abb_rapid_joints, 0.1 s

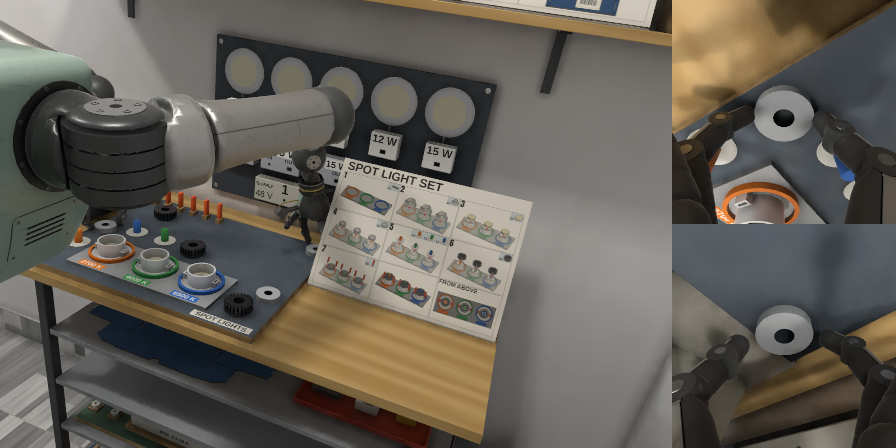R joints 94 25 -115 63 -68 2 75, 694 -267 42, 17 -12 -98, 57 82 0, 57, tips 0 -38 145, 23 103 129, 0 37 147, -23 103 129. L joints 105 35 -125 104 -61 5 -59, 516 211 34, 0 0 -100, 82 -57 0, 47, tips 0 33 145, 23 -100 131, 0 -32 147, -23 -101 131. Torso joints 703. Base. Camera -389 -651 626, 87 27 -41, 35 -93 13
T_ROB_R: MoveAbsJ [94.4,24.8,-114.8,63.1,-67.8,1.9,74.6], vmax, fine, tool0;
T_ROB_R: g_MoveTo 57.4;
T_ROB_R: Set_thumb [0.0,-38.4,144.8];
T_ROB_R: Set_index [23.0,102.6,129.1];
T_ROB_R: Set_middle [0.0,36.8,146.8];
T_ROB_R: Set_ring [-23.0,103.1,128.6];
T_ROB_L: MoveAbsJ [104.9,35.4,-125.3,103.8,-61.3,5.3,-58.7], vmax, fine, tool0;
T_ROB_L: g_MoveTo 46.8;
T_ROB_L: Set_thumb [0.0,32.9,145.1];
T_ROB_L: Set_index [23.0,-100.5,131.1];
T_ROB_L: Set_middle [0.0,-31.6,146.7];
T_ROB_L: Set_ring [-23.0,-101.1,130.6];
Set_torso [702.6];
Set_base [0.0,0.0,0.0];

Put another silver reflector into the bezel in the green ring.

T_ROB_R: MoveAbsJ [93.8,24.8,-114.9,62.8,-67.2,1.6,74.4], vmax, fine, tool0;
T_ROB_R: g_MoveTo 58.1;
T_ROB_R: Set_thumb [0.0,-38.7,144.8];
T_ROB_R: Set_index [23.0,103.0,128.6];
T_ROB_R: Set_middle [0.0,37.1,146.9];
T_ROB_R: Set_ring [-23.0,103.9,128.8];
T_ROB_L: MoveAbsJ [104.9,35.5,-125.2,104.1,-61.4,5.2,-58.5], vmax, fine, tool0;
T_ROB_L: g_MoveTo 30.4;
T_ROB_L: Set_thumb [0.0,24.9,143.1];
T_ROB_L: Set_index [23.0,-96.5,134.1];
T_ROB_L: Set_middle [0.0,-17.6,143.7];
T_ROB_L: Set_ring [-23.0,-96.1,134.6];
Set_base [0.0,-0.1,0.0];
